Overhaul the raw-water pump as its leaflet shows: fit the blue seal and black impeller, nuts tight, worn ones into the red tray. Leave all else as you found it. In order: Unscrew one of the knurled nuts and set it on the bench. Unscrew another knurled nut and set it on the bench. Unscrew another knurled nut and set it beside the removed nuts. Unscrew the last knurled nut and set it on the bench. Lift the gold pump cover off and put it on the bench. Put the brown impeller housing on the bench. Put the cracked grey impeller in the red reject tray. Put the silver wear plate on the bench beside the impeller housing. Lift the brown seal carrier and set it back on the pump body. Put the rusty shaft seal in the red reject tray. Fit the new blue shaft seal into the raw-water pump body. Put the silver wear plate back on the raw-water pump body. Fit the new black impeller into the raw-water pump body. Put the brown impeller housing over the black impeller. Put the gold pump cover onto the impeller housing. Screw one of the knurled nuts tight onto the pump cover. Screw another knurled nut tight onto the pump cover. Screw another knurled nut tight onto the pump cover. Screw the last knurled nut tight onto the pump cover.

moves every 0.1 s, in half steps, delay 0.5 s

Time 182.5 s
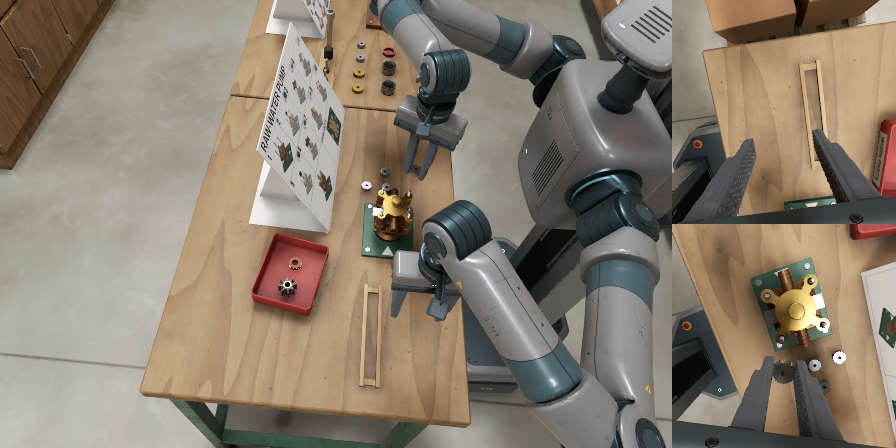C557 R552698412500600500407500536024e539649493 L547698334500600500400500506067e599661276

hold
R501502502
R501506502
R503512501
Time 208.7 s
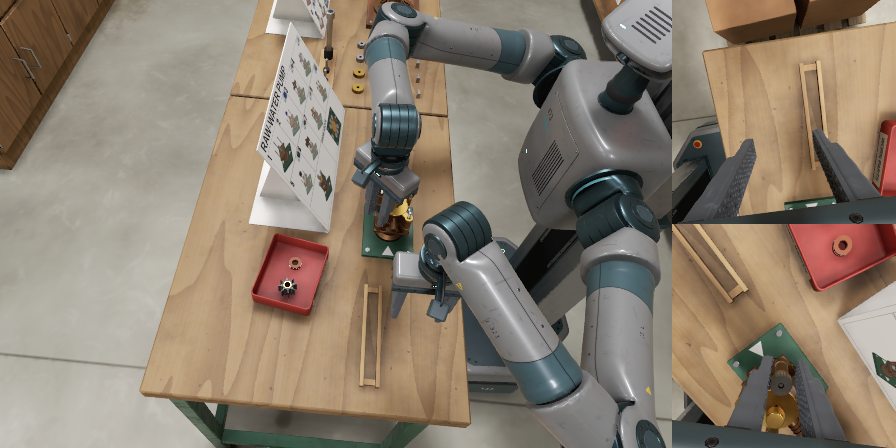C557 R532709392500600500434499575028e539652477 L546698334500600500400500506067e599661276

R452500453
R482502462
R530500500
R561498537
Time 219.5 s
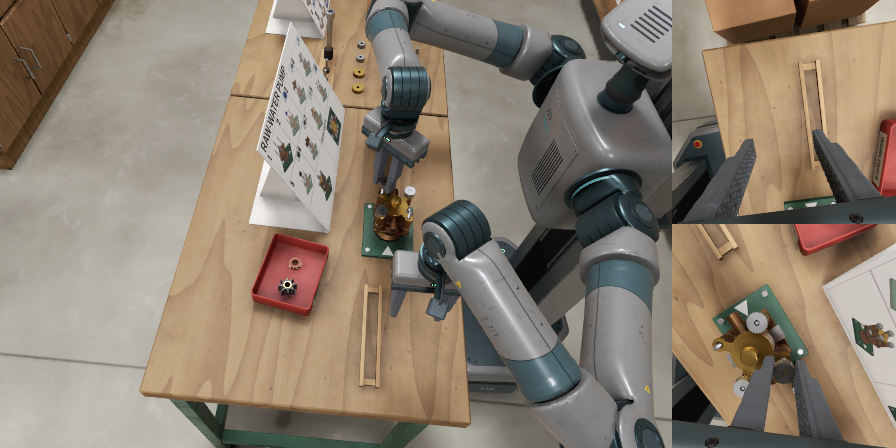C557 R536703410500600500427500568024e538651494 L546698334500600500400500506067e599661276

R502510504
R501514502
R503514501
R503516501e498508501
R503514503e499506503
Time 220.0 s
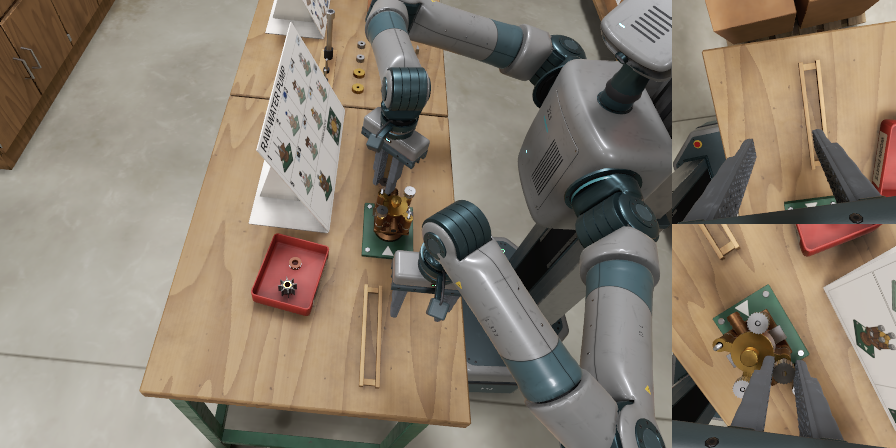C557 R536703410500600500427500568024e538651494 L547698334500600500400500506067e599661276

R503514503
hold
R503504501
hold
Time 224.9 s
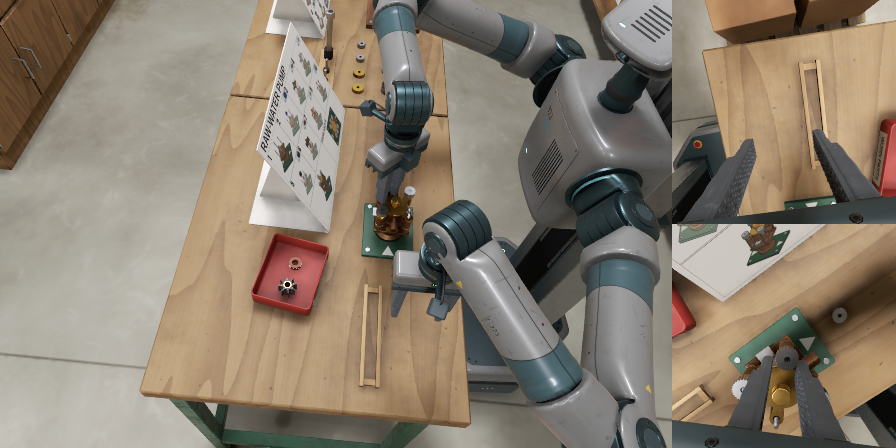C557 R539708408500600500575500566027e542641494 L547698333500600500400500506067e599661275

R551498451
R540498481
R502498530
R469500561
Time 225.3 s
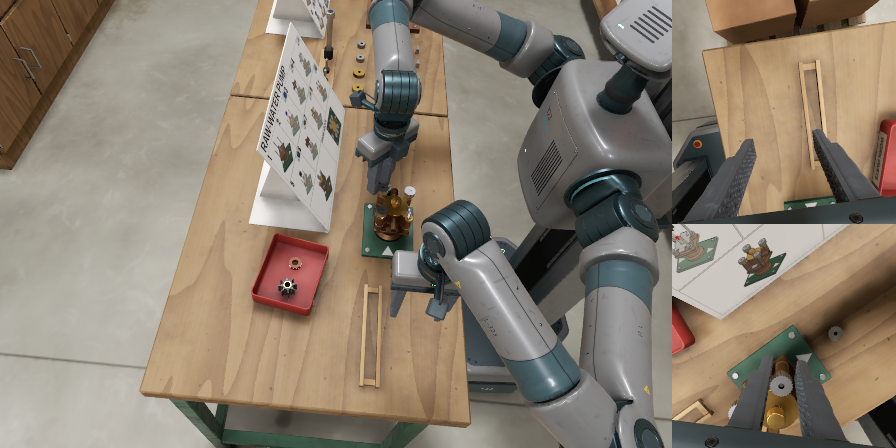C557 R533708413500600500575500566028e541643498 L546697334500600500400500506067e599661276

R454498551
R465498521
R502498473
R535498442e502488436
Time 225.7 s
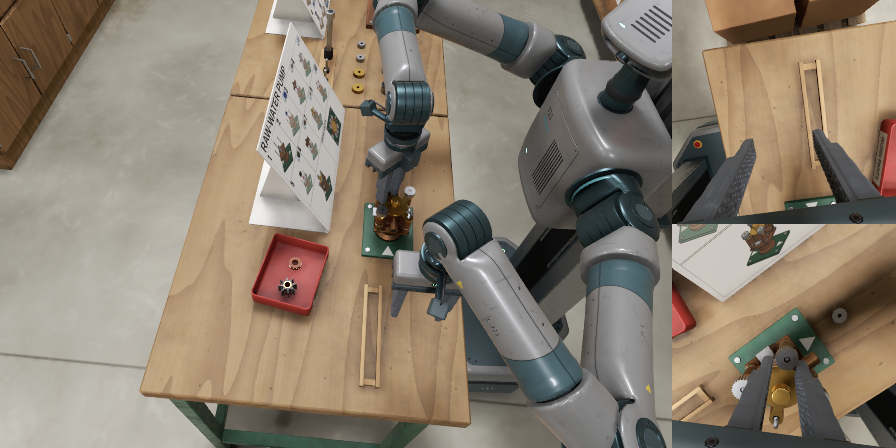C557 R539708407500600500575500566027e541642494 L547698333500600500400500506067e599661275

R551498451
R538498482
R502498530
R467498561
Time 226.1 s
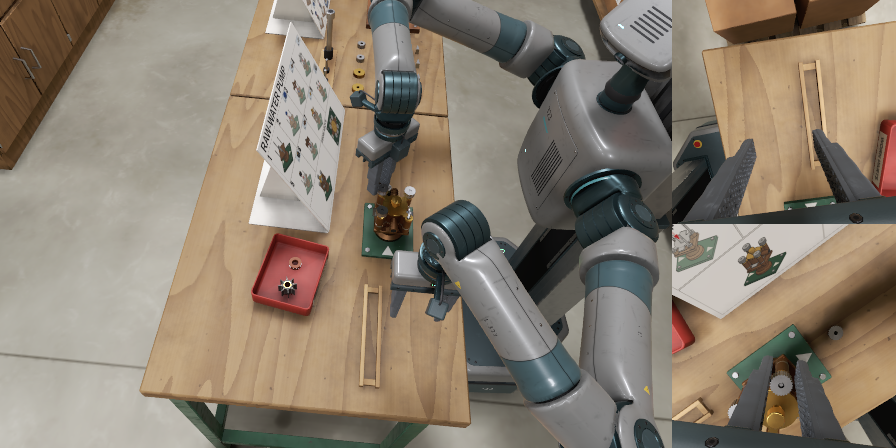C557 R533708414500600499575500566027e541643498 L546697334500600500400500506067e599661276

R454498551
R465498521
R504498472
R536498442
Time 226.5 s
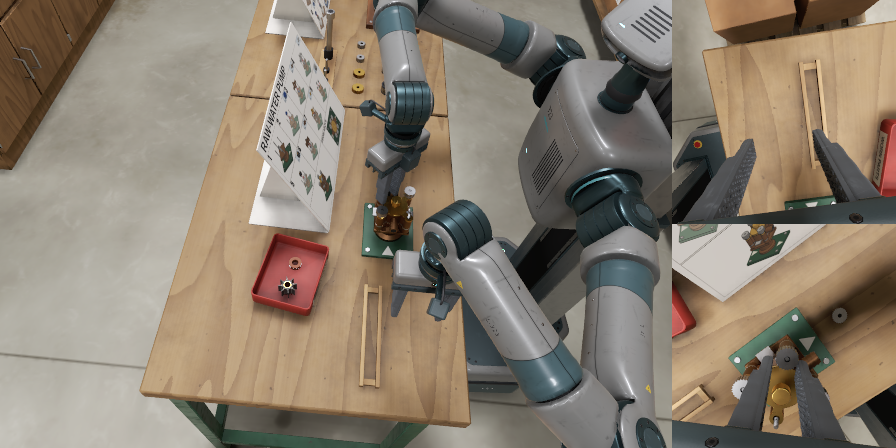C557 R539708407500600500575500566027e541641494 L547698333500600500400500506067e599661275

R551498451
R540498481
R504498526
R470498558
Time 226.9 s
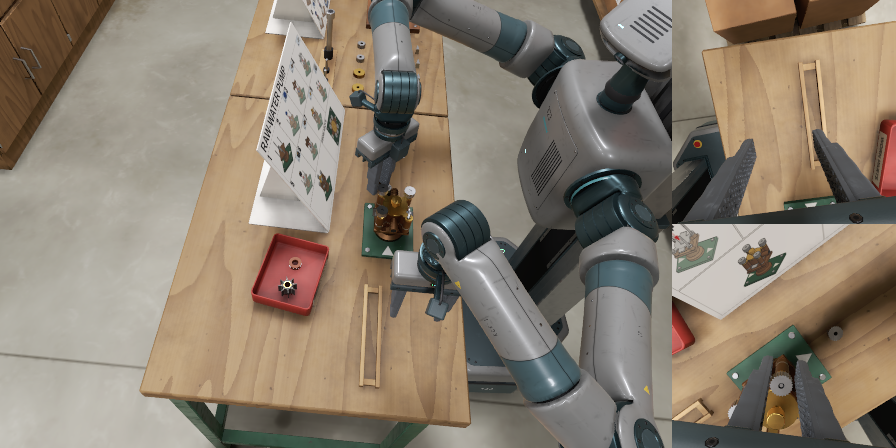C557 R533708414500600499575500566027e541643498 L546697334500600500400500506067e599661276

R452498552
R459498526
R497498477
R535498444
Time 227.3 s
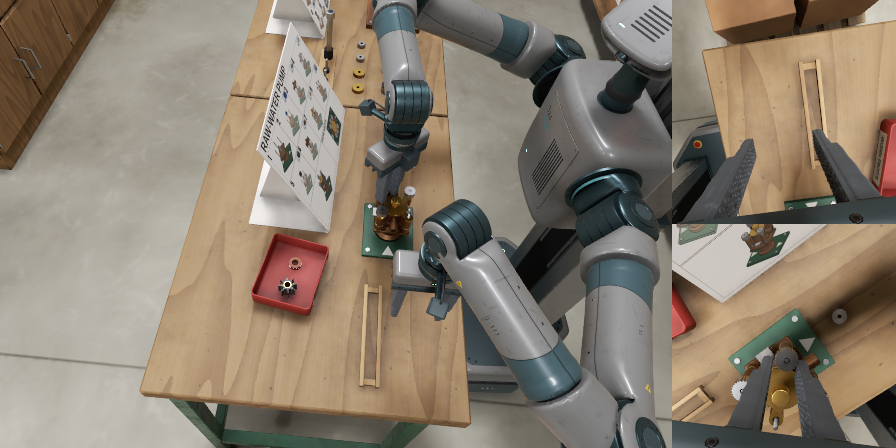C557 R539708408500600500575500566027e541642494 L547698333500600500400500506067e599661275

R553498450e503484451
R546498475
R507498523
R471500560
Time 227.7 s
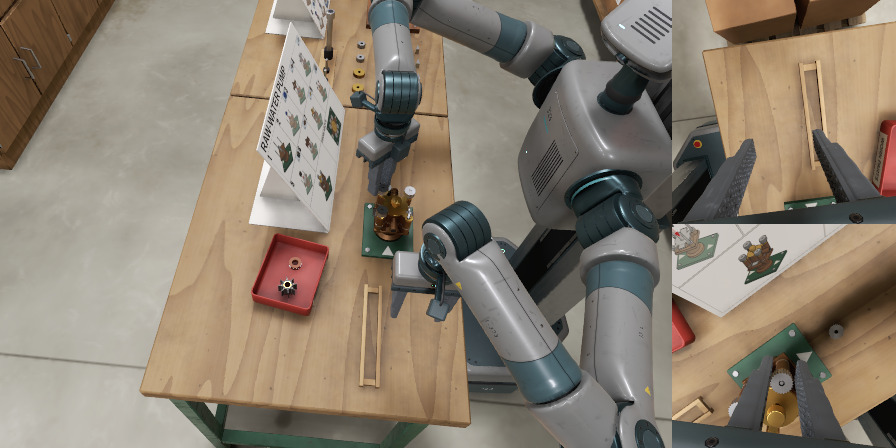C557 R533708414500600499575500566027e541643498 L546697334500600500400500506067e599661276

R452500552
R458500528
R490498498
R520496476
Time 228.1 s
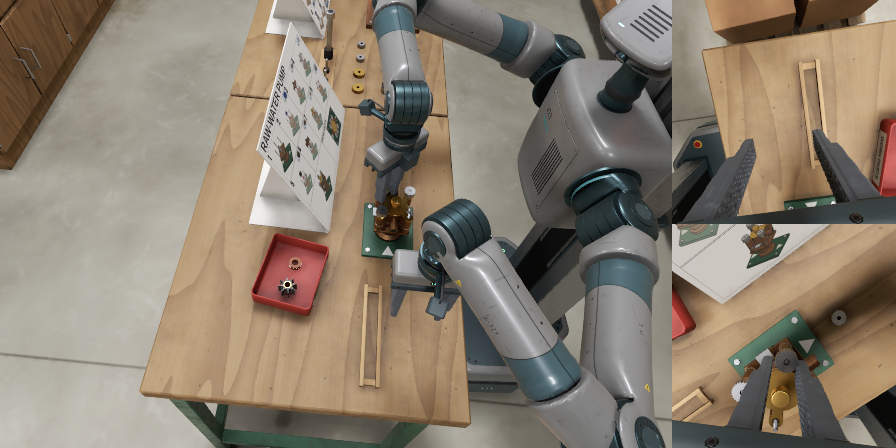C557 R539708408500600500575500566027e541641493 L547698333500600500400500506067e600661275

R529498477
hold
hold
R503498503
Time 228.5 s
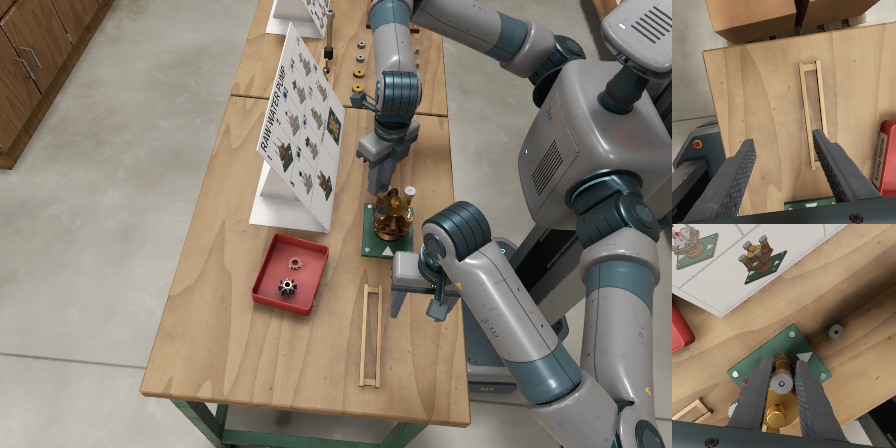C557 R533709414500600499575500566027e541643499 L546698334500600500400500506067e599661276

hold
hold
R503498501500500500473
hold
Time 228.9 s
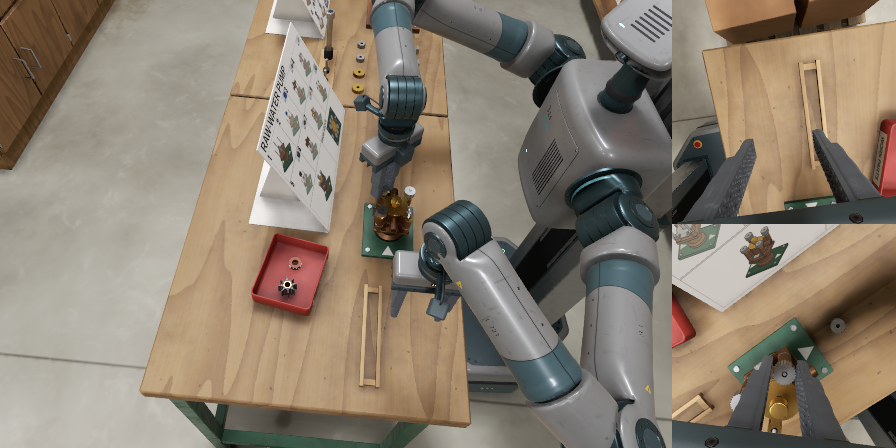C557 R536708410500600500575500566027e541642496 L547698333500600500400500506067e599661275

hold
hold
R503498501500526500500
R503498501500570500500
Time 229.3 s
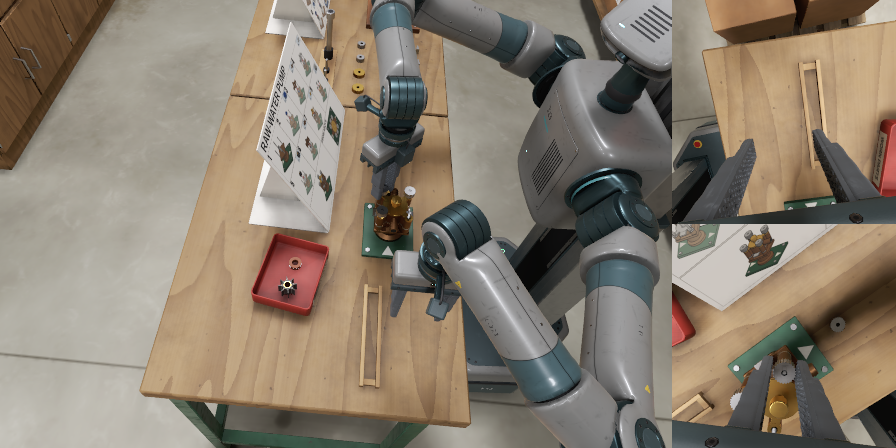C557 R536708411500600500575500566025e541642496 L546698334500600500400500506067e599661276

R503498501500610500500e513466495
R501498502500634500500
R501498502501644502500
R501498502500648500500
R501498502498622501500
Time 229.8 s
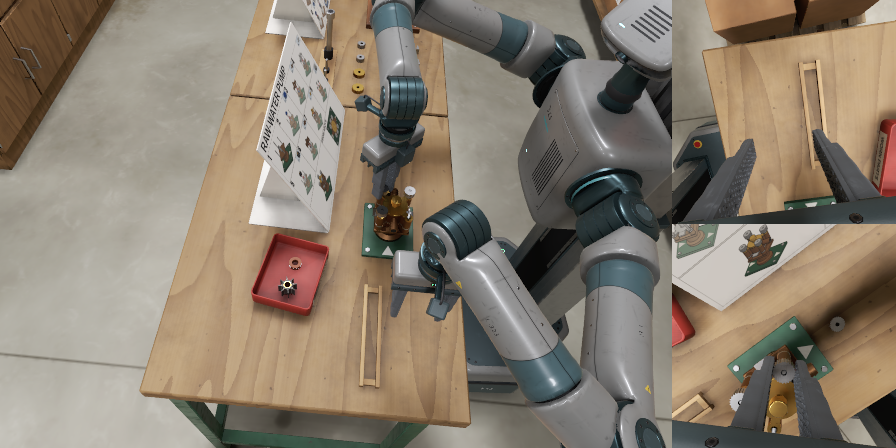C557 R536708411500600500583500556024e541641496 L546698334500600500400500506067e599661276

R502498504498578501500
hold
hold
hold
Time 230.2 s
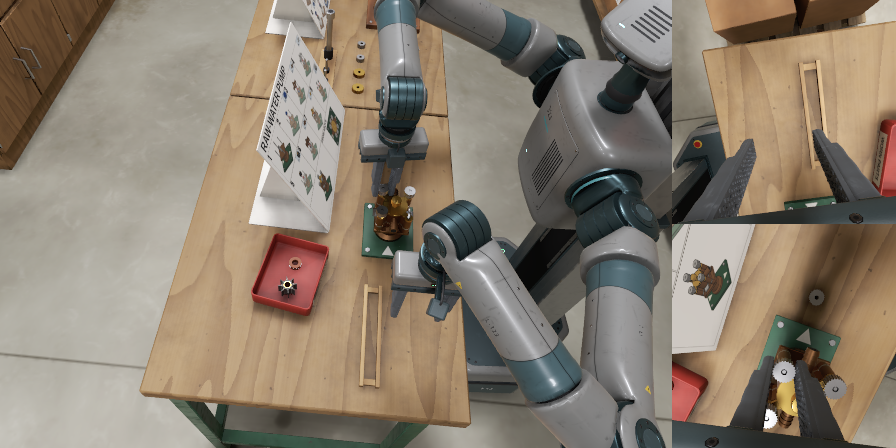C557 R536708410500600500600500491025e544634495 L547698334500600500400500506067e599661276

hold
R503498501500536500500
R503498501500574500500e514472488
R503498501500602500500
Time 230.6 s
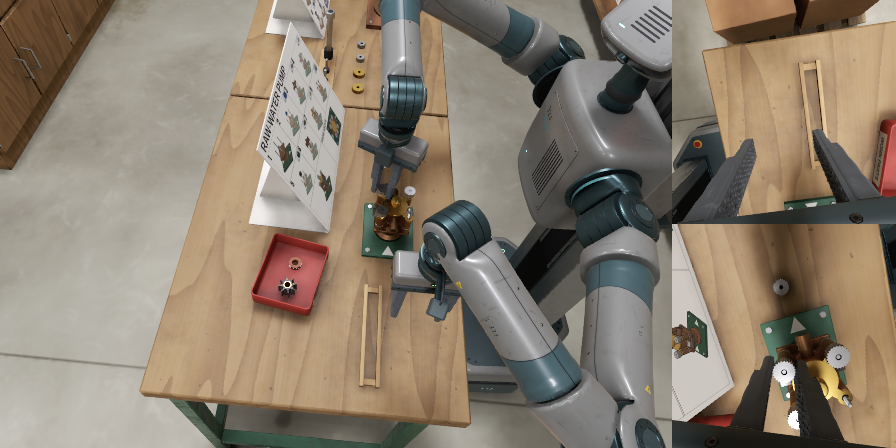C557 R536709411500600500587500450024e546632495 L547698334500600500400500506067e599661276

R503498501501606502500
R503496501501578502500
R503496501500544500500
hold
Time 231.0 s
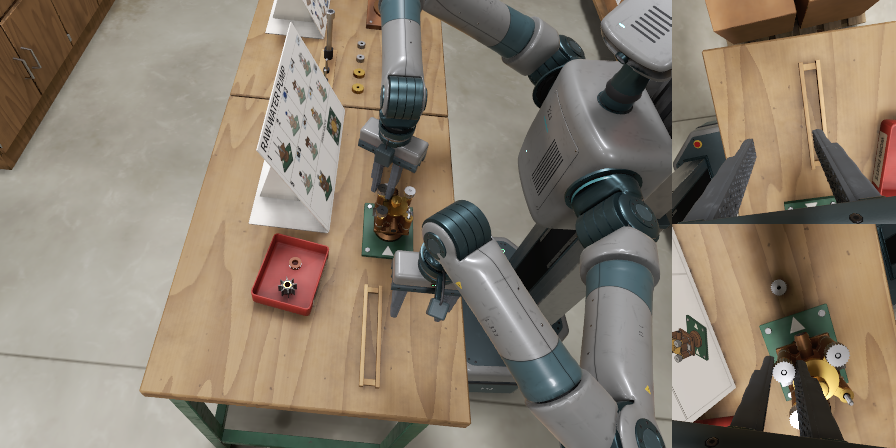C557 R536709411500600500577500436024e546630495 L546698334500600500400500506067e599661276

hold
hold
hold
R503496501500500500510
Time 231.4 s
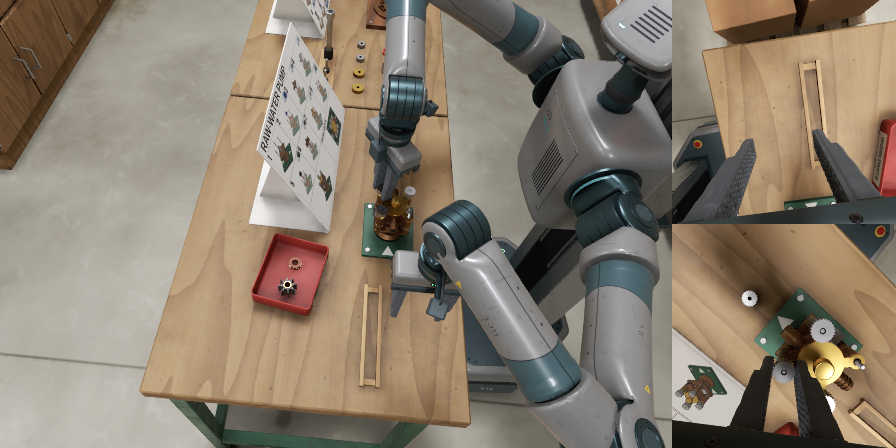C557 R536709411500600500542500409024e549624493 L546698334500600500400500506067e599661276

R503496501500500500507
hold
hold
R502486504500490500500
R502462504500472500500
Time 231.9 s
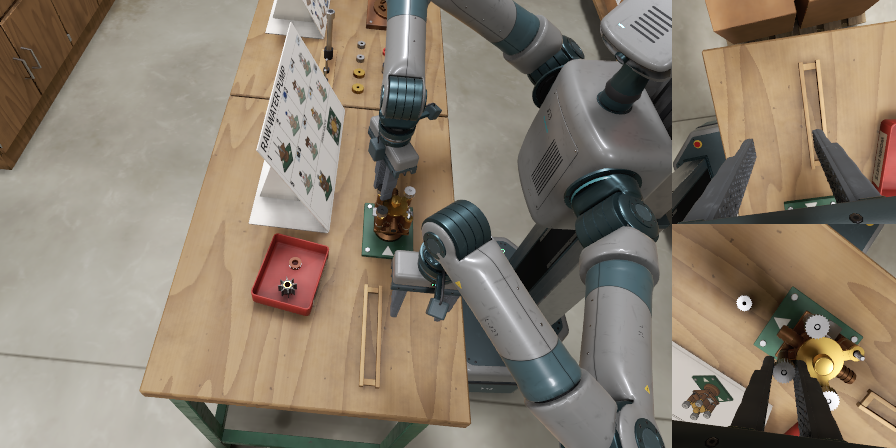C557 R536709411500600500538500408029e549624493 L546698334500600500400500506067e599661276

R505436511498448501500
R511416526500426500503
R519420551500410500500
R529440579500402500500
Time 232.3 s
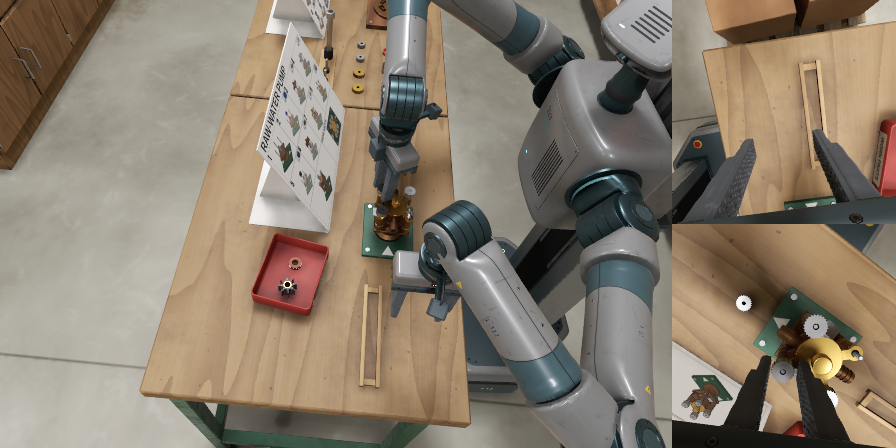C557 R536708410500600500538500408031e549624493 L547698334500600500400500506067e599661276

R531482595500400500500e498524594
R531530595500400500500
R526574578502400499500
R520604554502400499500
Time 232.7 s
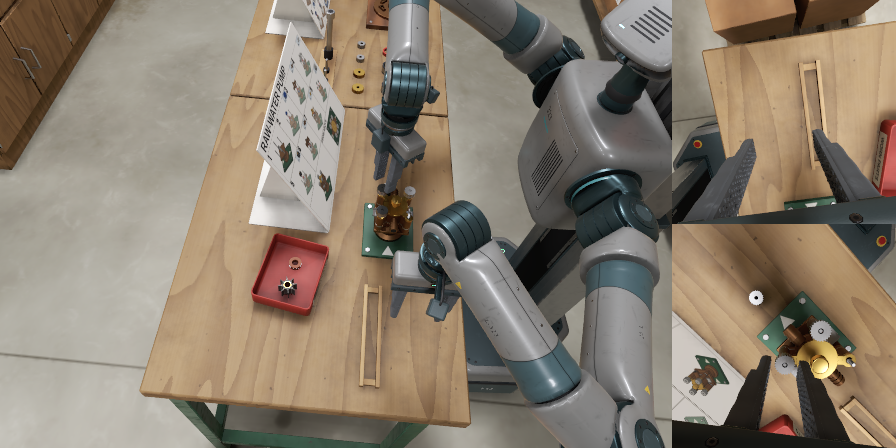C557 R537698413500600500565500424034e550623498 L547698334500600500400500506067e599661276

R515620535502400499500
R509628522502400499500e464602517
R509620516500408500500e470594510
R506604510500422500500e476582504
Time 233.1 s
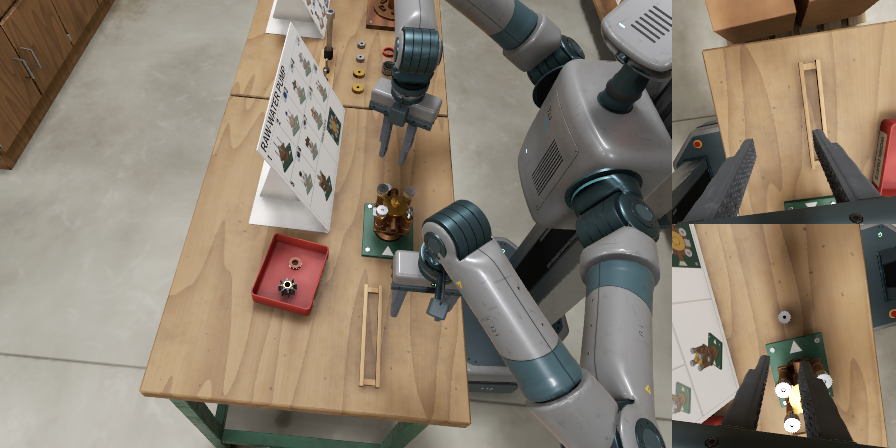C557 R541696427499600499596500471034e549629514 L547698334500600500400500506067e599661276

R504576505500444500500e483558501
R503542503500468500500e490536498
R503516501
hold
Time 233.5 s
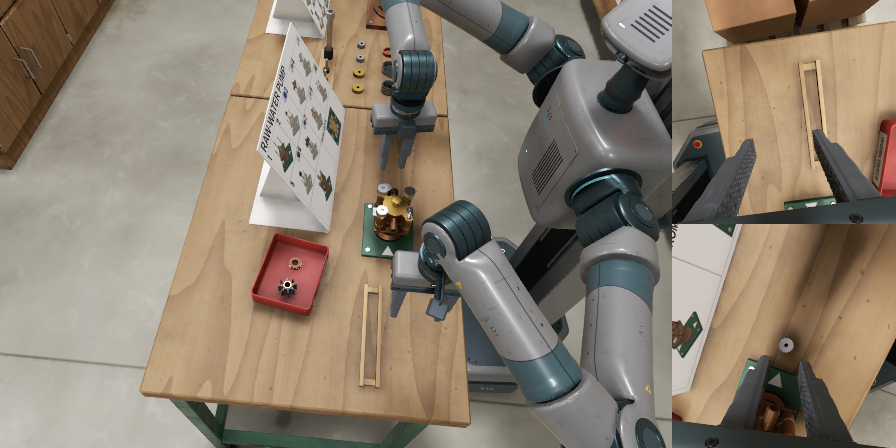C557 R543716433500600500596500528034e543646518 L546698334500600500400500506067e599661275

hold
hold
R501512502
R501524502
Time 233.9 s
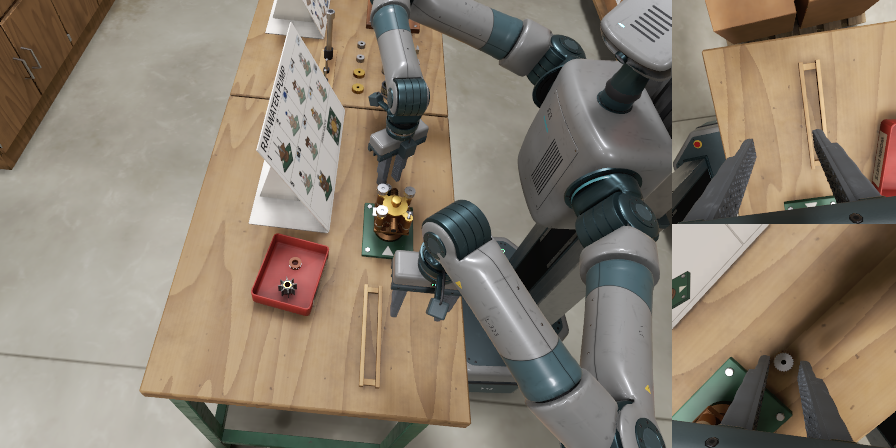C557 R543729434500600500582500557034e541653518 L546698334500600500400500506067e599661275

R501534502
R501534502
R503528501
R503520501
R503510501
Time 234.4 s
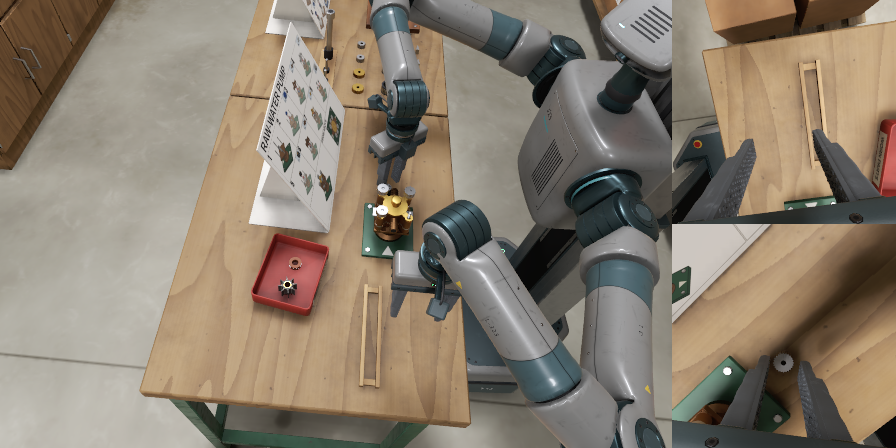C557 R543730434500600500582500557034e541654518 L547698334500600500400500506067e599661276

hold
hold
R502498504500500500466
hold
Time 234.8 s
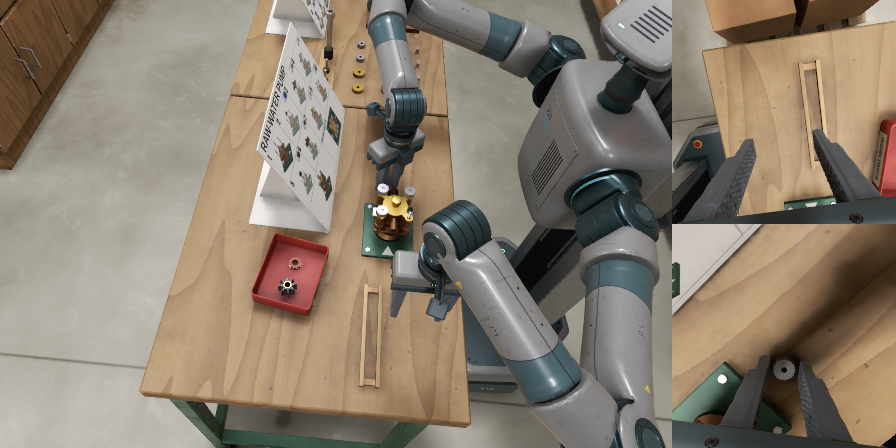C557 R543735434500600500582500557034e540658518 L546698334500600500400500506067e599661276

hold
hold
hold
hold
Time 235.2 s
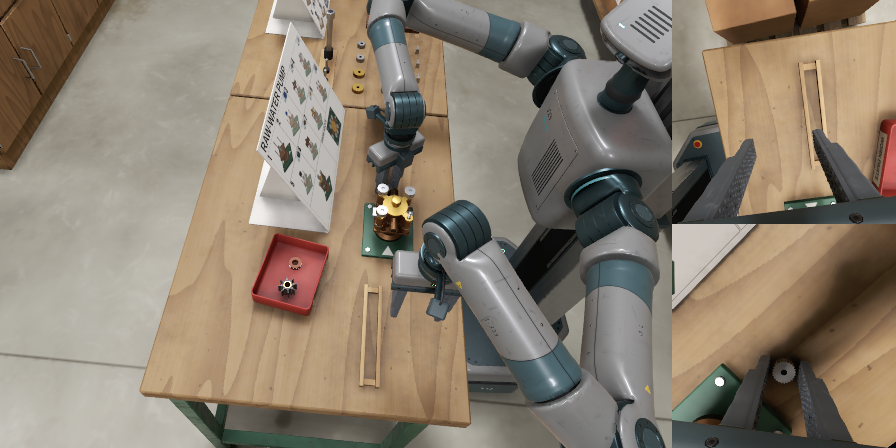C557 R543736434500600500582500557024e540658518 L547698334500600500400500506067e599661275

R503474501498484501500
R503446501498464501500
R502412499500442500500
R503388497500426500500
R504374490502418499500e512442486
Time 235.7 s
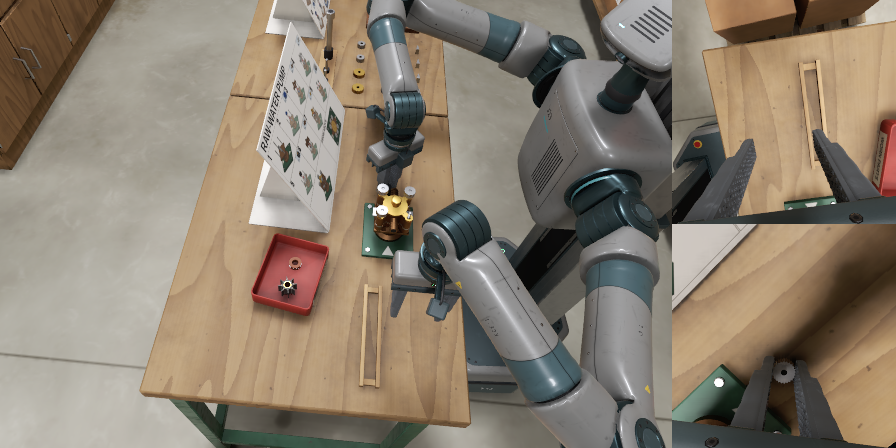C557 R543736434500600500582500557024e540658518 L547698334500600500400500506067e599661275

R506370482500414500500e512440478
R508374466502414499500
R512384450500412500500
R514406425500412500500
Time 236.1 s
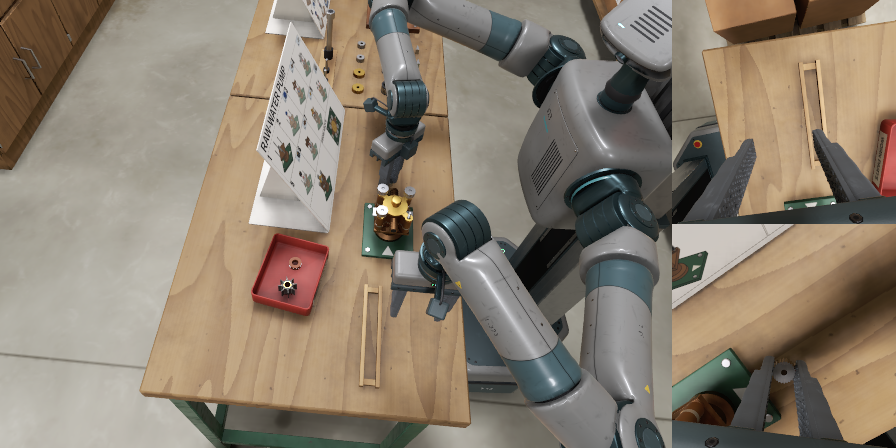C557 R543722433500600500559501581024e541653518 L547698334500600500400500506067e599661275

R518432404500412500500
R522462387500412500500
R523486378500414500500e490506372
R522508380498414501500
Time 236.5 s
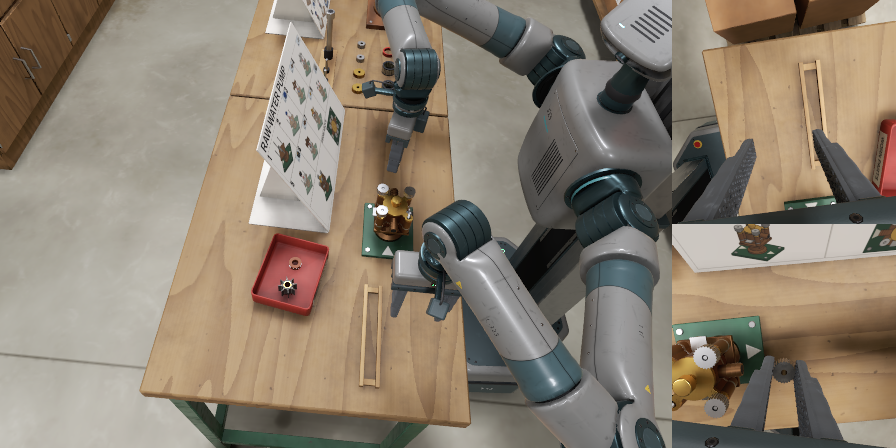C557 R544703428500600500519500598024e543643513 L547698334500600500400500506067e599661275

R521526389498416501500
R517538421498428501500
R511544452498446501500
R505532481499468503500
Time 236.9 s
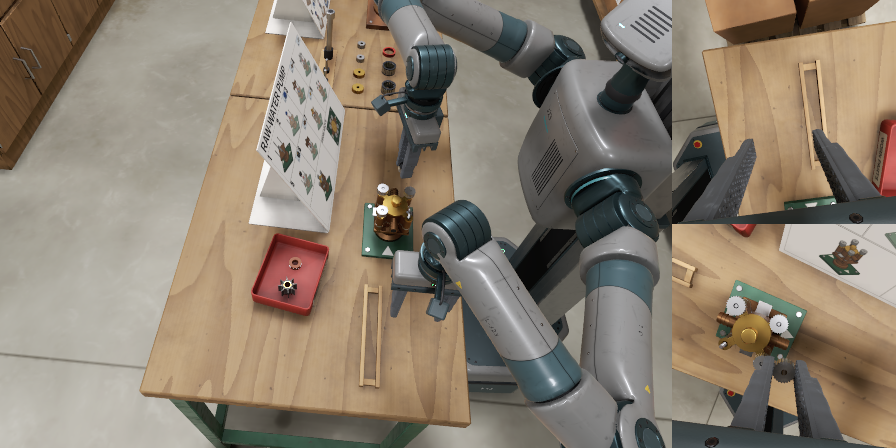C557 R548695408501600501463500593024e541642494 L546698334500600500400500506067e599661276

R502518495498484501500
hold
hold
hold
